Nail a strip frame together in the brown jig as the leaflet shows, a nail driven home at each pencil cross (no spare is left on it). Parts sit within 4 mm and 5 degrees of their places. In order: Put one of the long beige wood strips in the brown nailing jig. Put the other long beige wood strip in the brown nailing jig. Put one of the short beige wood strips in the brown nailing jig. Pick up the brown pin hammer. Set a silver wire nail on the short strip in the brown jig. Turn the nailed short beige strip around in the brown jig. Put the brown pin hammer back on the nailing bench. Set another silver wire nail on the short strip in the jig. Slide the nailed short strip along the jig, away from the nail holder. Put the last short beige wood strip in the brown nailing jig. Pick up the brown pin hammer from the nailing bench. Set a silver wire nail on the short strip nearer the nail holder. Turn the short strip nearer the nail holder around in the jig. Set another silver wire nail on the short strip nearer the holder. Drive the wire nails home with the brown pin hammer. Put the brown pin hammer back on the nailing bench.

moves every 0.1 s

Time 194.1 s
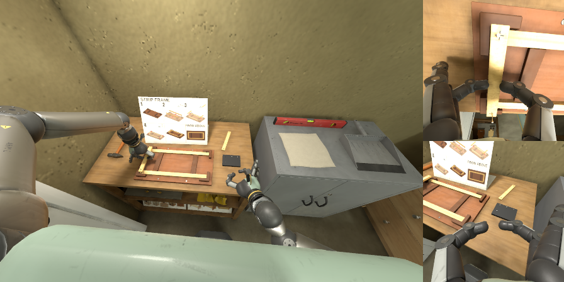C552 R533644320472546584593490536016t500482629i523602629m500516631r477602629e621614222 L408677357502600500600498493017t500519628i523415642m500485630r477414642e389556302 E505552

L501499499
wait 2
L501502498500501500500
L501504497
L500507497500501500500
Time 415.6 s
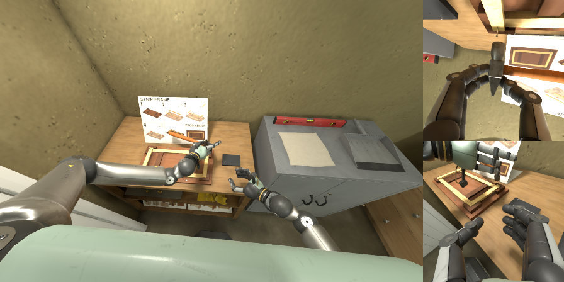C552 R534659320440542568575500566034t500473645i523525646m500524646r477525647e602621199 L496659368533537587405509531014t500517644i523485647m500486646r477422645e403599293 E505552

L508441514e489473513
L509447520e491476514
L496527493e506512495
L488577471e514533483
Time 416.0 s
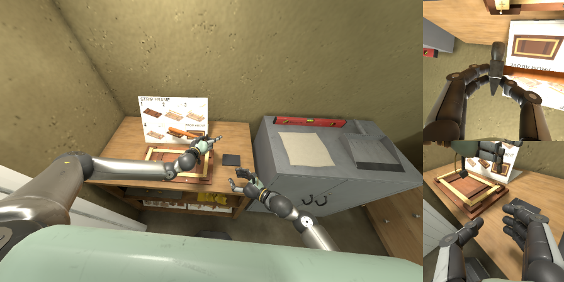C552 R534659320440542568575500566034t500473645i523525646m500524646r477525647e602621199 L497654370532539586405508532014t500517644i523486647m500486646r477422645e402596295 E505552

L500494496e500499500
L510431519e487468516
L505472513e496488508
L490568478e513529486
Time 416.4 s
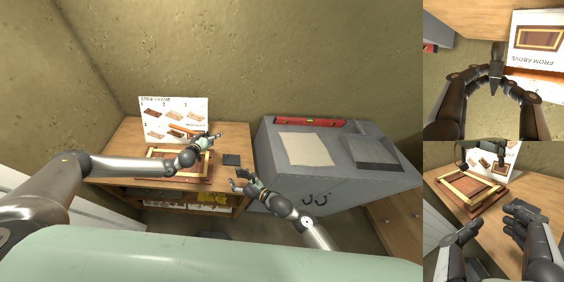C552 R534659320440542568575500566034t500473645i523525646m500524646r477525647e603621200 L498646372532538587405508532014t500517644i523486647m500486646r477422645e401593297 E505552

L491555478e510524487
L506453511e492480509
L510439521e489472515
L499509499e503504499
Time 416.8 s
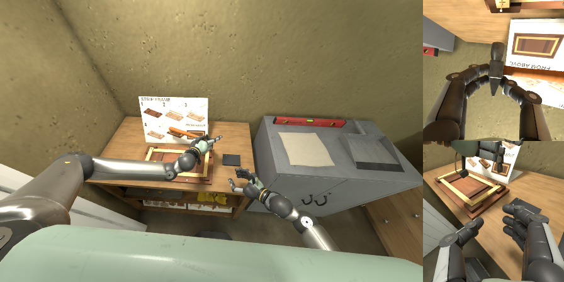C552 R534659320440542568575500566034t500473645i523525646m500524646r477525647e603621200 L498644373532538587406508532014t500517644i523486647m500486646r477422645e401592298 E505552

L488578471e515534483
L497511491e502506497
L510430519e486467515
L512424529e490468517
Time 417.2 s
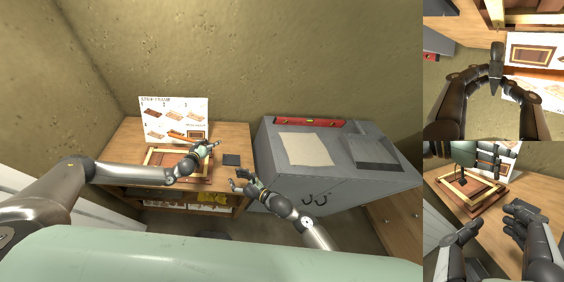C552 R534659320440542568575499566034t500473645i523525646m500524646r477525647e603621200 L498646372532538587406508532014t500517644i523485647m500486646r477422645e401593298 E505552

L506466512
hold
hold
hold
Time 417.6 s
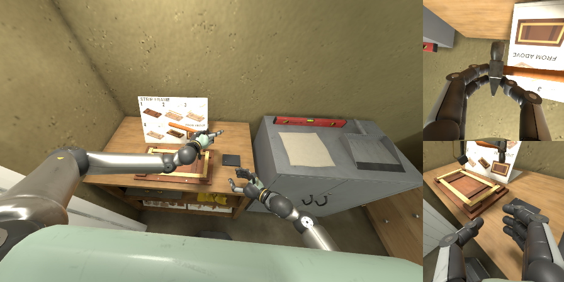C552 R534659319440542568575500566034t500473645i523525646m500524646r477525647e602621199 L499638374532538587406508532014t500517644i523485647m500486646r477422645e400589298 E505552

hold
L499498500
hold
hold
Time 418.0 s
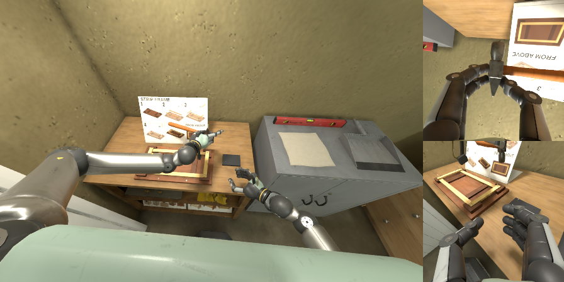C552 R534659320440542568575500566034t500473645i523525646m500524646r477525647e602621199 L499638374532538587406508532014t500517644i523485647m500486646r477422645e399589298 E505552

hold
L501497499500501501500
L501496500498502503500
L500496500498503503500
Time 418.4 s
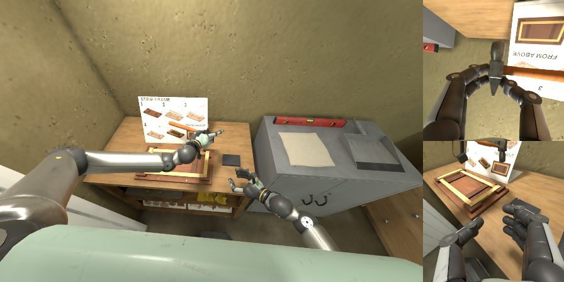C552 R534659320440542568575500566034t500473645i523525646m500524646r477525647e603621199 L499637374533540586406507533014t500517644i523485647m500486646r477422645e399588298 E505552

L500497500498503503500
hold
hold
hold
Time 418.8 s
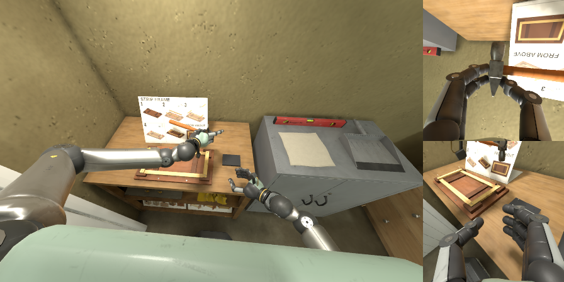C552 R534659320440542568575500566034t500473645i523525646m500524646r477525647e603621199 L499637375534542584407505535014t500517644i523485647m500486646r477422645e398587298 E505552

hold
hold
L492550482
L485602464e518543482
L488571472
